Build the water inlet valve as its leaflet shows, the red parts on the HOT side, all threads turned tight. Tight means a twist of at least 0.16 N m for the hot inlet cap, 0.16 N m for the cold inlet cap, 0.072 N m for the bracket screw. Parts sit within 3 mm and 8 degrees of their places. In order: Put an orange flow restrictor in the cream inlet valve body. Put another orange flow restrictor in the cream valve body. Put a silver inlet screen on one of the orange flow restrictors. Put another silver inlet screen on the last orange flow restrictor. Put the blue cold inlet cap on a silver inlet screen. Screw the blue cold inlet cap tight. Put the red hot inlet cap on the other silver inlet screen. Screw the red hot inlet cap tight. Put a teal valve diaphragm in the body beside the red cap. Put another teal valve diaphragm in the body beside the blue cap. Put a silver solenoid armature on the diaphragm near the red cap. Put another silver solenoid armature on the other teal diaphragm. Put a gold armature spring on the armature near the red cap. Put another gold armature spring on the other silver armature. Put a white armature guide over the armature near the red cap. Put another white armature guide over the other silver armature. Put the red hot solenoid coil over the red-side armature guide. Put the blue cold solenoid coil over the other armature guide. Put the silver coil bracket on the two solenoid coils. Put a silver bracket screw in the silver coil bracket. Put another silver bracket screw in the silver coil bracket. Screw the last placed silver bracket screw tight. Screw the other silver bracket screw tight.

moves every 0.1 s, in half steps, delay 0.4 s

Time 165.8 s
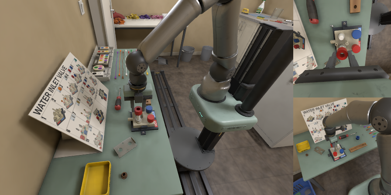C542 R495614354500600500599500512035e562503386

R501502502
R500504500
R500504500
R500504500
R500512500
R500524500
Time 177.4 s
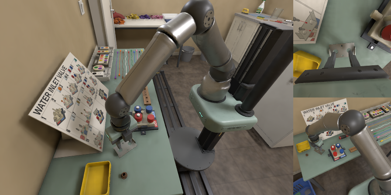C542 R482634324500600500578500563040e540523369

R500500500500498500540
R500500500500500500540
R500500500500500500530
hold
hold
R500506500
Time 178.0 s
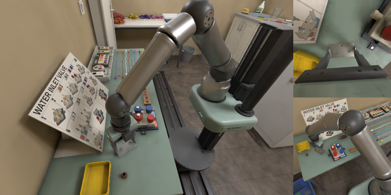C542 R482634324500600500577500563081e540523369

R500518500
R500524500
R500522500
R500514500
R500506500
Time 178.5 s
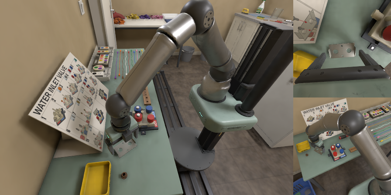C542 R482635324500600500577500563106e540523369

hold
hold
R500500500500500500479
hold
hold
hold
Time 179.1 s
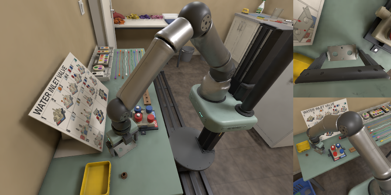C542 R482639324500600500577500564106e538525368

R500500500500500500494
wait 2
R501486502500496500500
R503468503500490500500
R503444510500476500500
R506426521500462500500
R514420540500452500500
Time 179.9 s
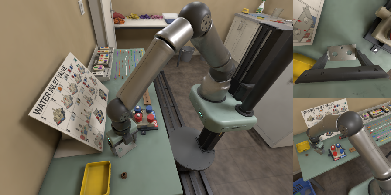C542 R482639324500600500577500564089e538525368

R521428558500444500500
R525444575500438500500
R528460583500438500500
R528476583502444499500e530466563
R526488577502452499500e527474553
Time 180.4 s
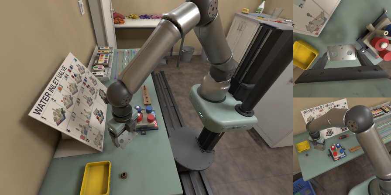C542 R484623329500600500557500582089e544516376

R521496568502462499500
R519502555500470500500
R512512537500480500500
R506520521500488500500
R503520507502494499500
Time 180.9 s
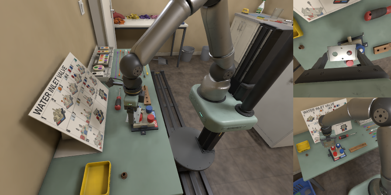C542 R491614351500600500506500600089e554505393

R503512503
R500506500
hold
hold
hold
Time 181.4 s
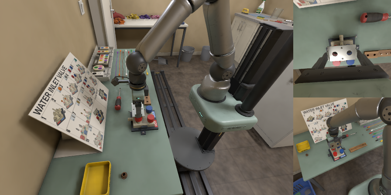C542 R494617360500600500488500599089e556504397

hold
R500502500
hold
R500502500
R500506500
R500510500
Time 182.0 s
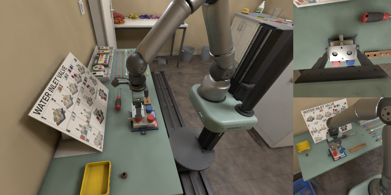C542 R494618360500600500488500599089e556504397

R500510500
R502510499
hold
hold
hold
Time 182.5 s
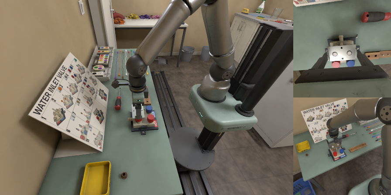C542 R494620360500600500488500599089e555505397

R500500500500500500510
R500500500500500500505
hold
hold
R500494500
R500484500
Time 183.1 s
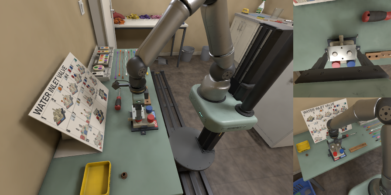C542 R495621359500600500488500599099e554505397

R500480500
R500482500
R498486501
hold
hold
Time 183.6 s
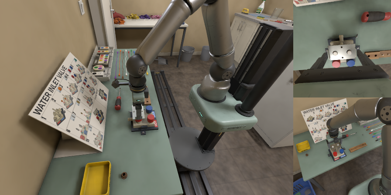C542 R495619359500600500488500599094e555504397

hold
R497490505500502500460
R487480516500504500460
R466486538500512500460
R449500557500518500466
R447526561499522498500
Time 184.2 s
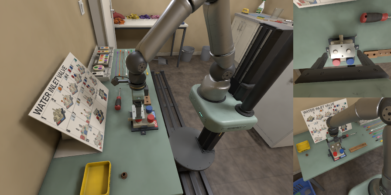C542 R494616360500600500488500599094e556504397

R455550552500524500500
R468566534500522500500
R484570515500516500500
R495562507500512503500
R500550503500508503500
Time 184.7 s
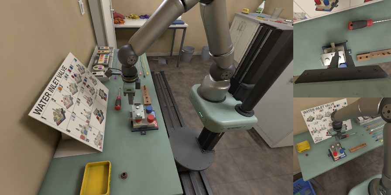C542 R486615369500600500498500600020e553506401

R500534500
R499524498
R500512500
hold
hold
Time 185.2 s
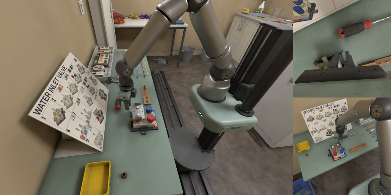C542 R480633376500600500515500599020e542513400

R500510500500504500500
R498518501502506499500
R498520501502504499500
R500516500500502500500
hold
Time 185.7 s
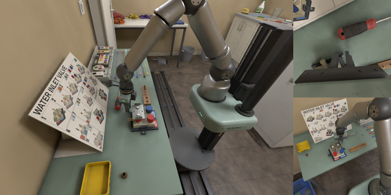C542 R480636376500600500516500599020e541514400

R500502500
hold
hold
R500500500500500500479
hold
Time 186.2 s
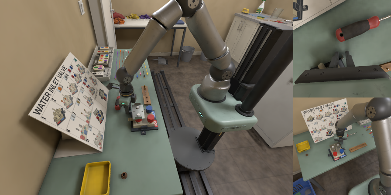C542 R480640376500600500519500598020e538516399

hold
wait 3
R498488510
R495478522
R488480543
R486492555
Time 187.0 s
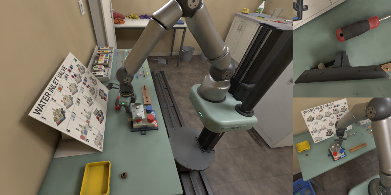C542 R480640376500600500519500598002e538516399

R488502551
R491510536e493508526
R495514519e491508518
R498512507e493506503
R500506500
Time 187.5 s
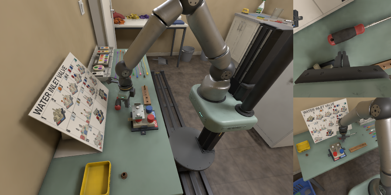C542 R478637384500600500519500598002e540515403

hold
hold
R500500500
hold
R500504500
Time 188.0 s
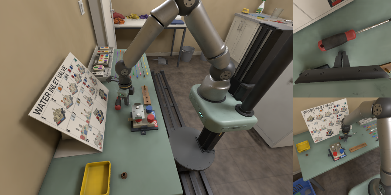C542 R477639389500600500519500598002e538516406

hold
R500504500
hold
R500500500
hold
R500500500500500500511
hold
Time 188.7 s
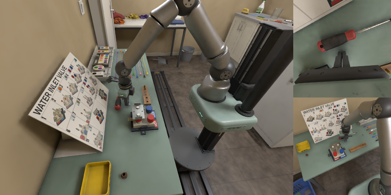C542 R477640390500600500519500598002e538517406

hold
hold
hold
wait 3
R502486499500500500511
R506474498
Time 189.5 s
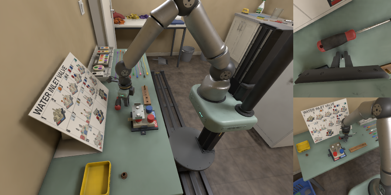C542 R477640390500600500519500598013e537517406

R519474498
R527482496
R523494497
R512506498
R503508500
hold
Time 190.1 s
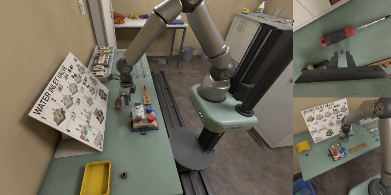C542 R479636389500600500519500598024e541514406

hold
R500510500
R502518499
R502520499
R500516500
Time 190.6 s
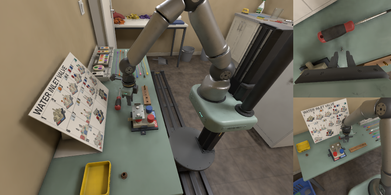C542 R482636389500600500519500598024e542513406

R500510500
hold
hold
hold
R500500500500500500476
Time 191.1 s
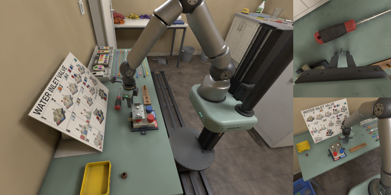C542 R482640389500600500519500598024e540514406

hold
hold
hold
hold
hold
R500484500493504498500
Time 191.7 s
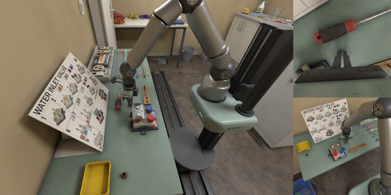C542 R482640389500600500519500598008e540514406

R500468500485508494500
R500452497474516487500
R502442490466522481500
R506438485459524474500
R508440478455526470500
R507448471457526466500
R508454465458524462500
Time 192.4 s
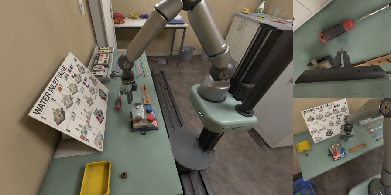C542 R482632388506599486528512595008e542513412

R510460458462522456500
R513468456464518452500
R515476449468514448500
R514482447472512446500
R516488446476508448500e452560513
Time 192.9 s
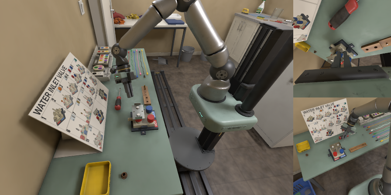C542 R484617380526580446557533576008e541516425

R515494449481504451500
R513498453486500454500
R512504457490498462500
R509514470493500472500
R505520483495500481500
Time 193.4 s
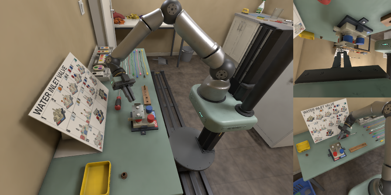C542 R488612366549543424578518560008e530530430

R502520493
R502514499499500498500
R501506502
hold
hold
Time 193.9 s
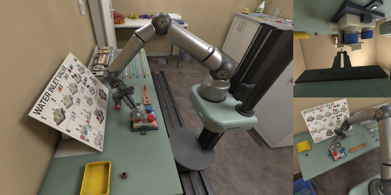C542 R490614358559522422580500560008e520543429

hold
R500502500
R502504499
hold
R500502500
R500504500
R500506500
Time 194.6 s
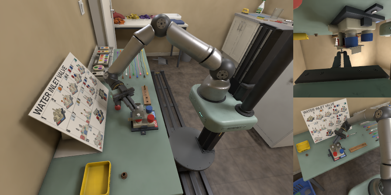C542 R490616358559521422580500560008e520544429

R500506500
R500506500
R500506500
R500506500
hold
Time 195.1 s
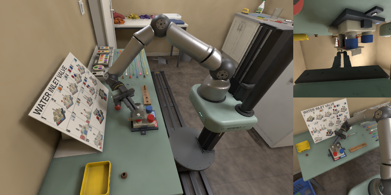C542 R491617358559521422580500560008e519545429

hold
hold
hold
R500498500500500500510
R500500500500500500506
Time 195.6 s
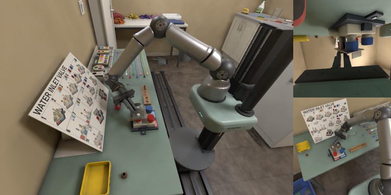C542 R490619358559521422580500560008e519546429

hold
R500500500
hold
hold
hold
R499486506498498510500
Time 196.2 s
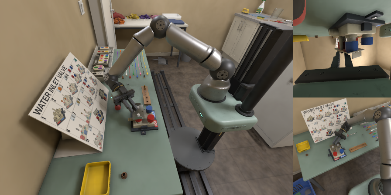C542 R490618358559521422580500560014e519546429

R496470514492498525500
R491466536484496547500
R485470558479494566500
R483478571477490580500
R482488574480484586500
R481496572482478586500e546472547
R483500568487472585500e545476543
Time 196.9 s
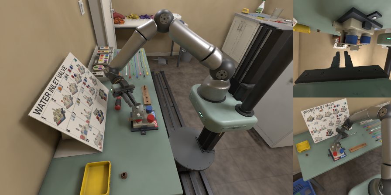C542 R489613363554529421575526561014e523540432

R483500568491466584500e543476534
R483502565496462583500e542476530
R485504564500458580500e540480527
R483504565503452577500
R484504562508446573500
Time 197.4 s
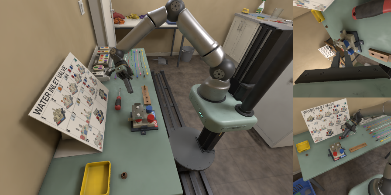C542 R484610383535554423516577561014e536530445

R484506562511442571500
R485508564515438565500
R483510565518436560500
R483514565520432556500
R485516567523426551500
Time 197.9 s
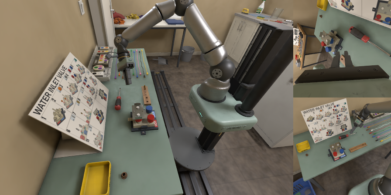C542 R480611401518576438435557551014e547525452

R485520567525424544500
R482524566526422538500
R482532566528422531500
R483540565530422524500
R486548555527428517500e484524515
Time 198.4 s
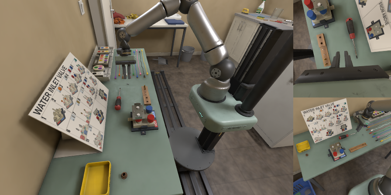C542 R475615420506592462400505497014e553523455

R488554546524436511500e480528514
R492552532521448506500
R497548515515460503500
R498538507511476501500
R500526503506486501500
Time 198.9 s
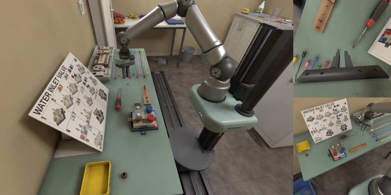C542 R471624435501599487424492436014e551528459

R500512500503494500500
hold
hold
hold
R500500500500500500511
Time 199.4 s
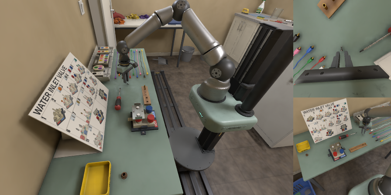C542 R470636440500600500450500413014e547533460

hold
hold
hold
hold
R500508500
R500518500
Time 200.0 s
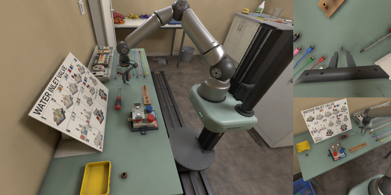C542 R470636440500600500450500413025e546533460

R500520500
R500516500
hold
R499502498
hold
R500500500
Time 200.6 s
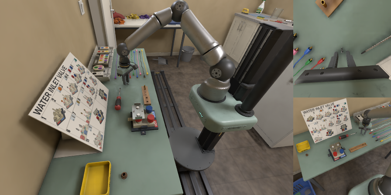C542 R470639440500600500450500413025e545534460

R501500502500500500475
hold
R500500500
hold
hold
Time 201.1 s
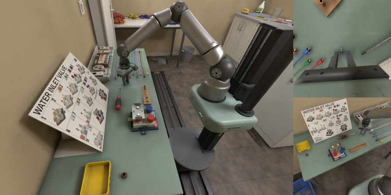C542 R470640440500600500450500413025e545535460

hold
R500484497503502500500
R502464496508502501500
R506442485517504502500
R510428471524508501500
R518426452532510502500
R524432437537510504500e507440410
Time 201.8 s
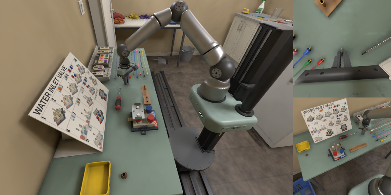C542 R470639440500600501450501414008e545533459

R528444423539510510500e507448407
R530456419540510514500e502458403
R532466415541510518500e497470404
R533474414542510523500
R532480412541508528500
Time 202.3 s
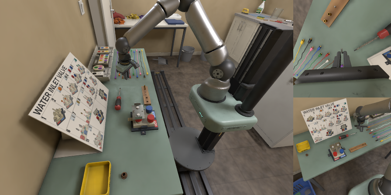C542 R474621430498597526444521420008e548518441

R532484410538506534500
R532488410535504536500
R534490408533502540500e469524414
R535494407528498544500
R535498407525496547500
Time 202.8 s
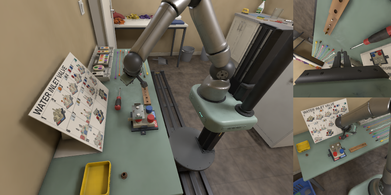C542 R483612406485577561431536437008e547510414

R533498411518492545500
R530502416513490541500
R526508430509490536500e500532415
R519516441506492529500e514524416
R514520460504494520500e517520429
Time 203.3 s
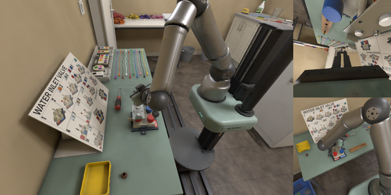C542 R492609380460545580419523446008e540516389

R509524480502496512500e505522455
R504522492499498506500
R500516497
R500508500500500500500
hold
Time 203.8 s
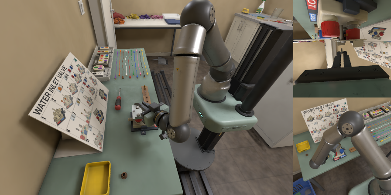C542 R498612362442523579420502441008e541524366

hold
R498502501
R498504501
R500506500
hold
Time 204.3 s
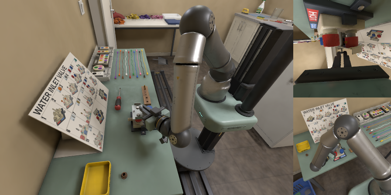C542 R499616361441521578420500440008e540527363

R500504500
hold
R500504500
R500506500
R500506500
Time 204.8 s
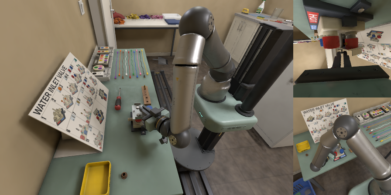C542 R499617361441521578420500440008e539528363

R500506500
hold
hold
hold
R500498500500500500510
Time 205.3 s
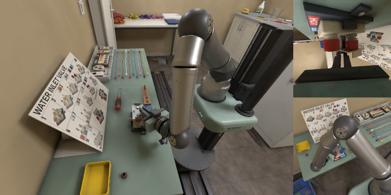C542 R499618361441521578420500440008e539529363

R500498500500500500506
hold
hold
hold
hold
hold
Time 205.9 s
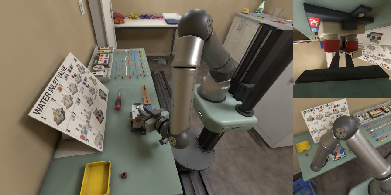C542 R499618361441521578420500440018e539529363

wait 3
R500490500499500496500
R500482500498498488500
R502486499495490465500
R502494499492484442500
R502498499489478432500
